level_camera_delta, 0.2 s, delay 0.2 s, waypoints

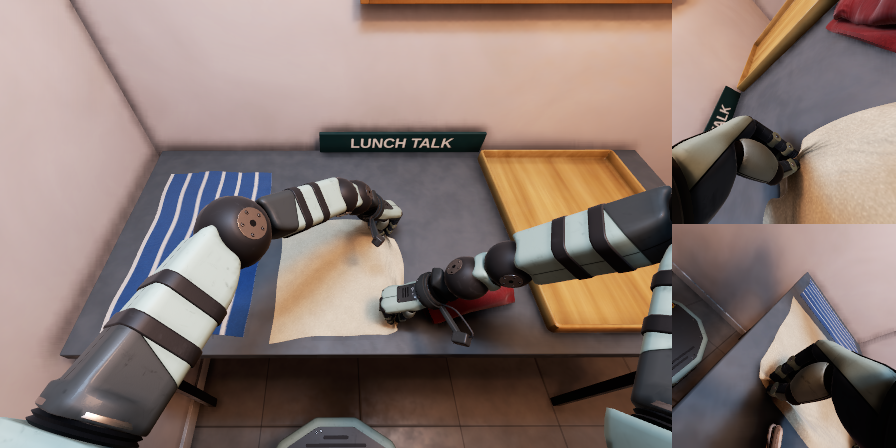R 118 639 242, 1 100 0, -99 1 12, 0, tips 12 28 106, 18 42 105, 3 39 106, -11 38 103. L 125 640 466, 0 100 1, -84 1 -55, 0, tips 11 -30 104, 18 -39 104, 3 -39 104, -11 -39 103. Base. Head 0 53. Camera 652, 0 79 61, 100 0 0

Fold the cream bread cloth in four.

R480470500500502500501t504530488i498486494m501492496r500501500 L480470510500498500501t504479491i497513494m501504498r500499500 B500500500 E495499
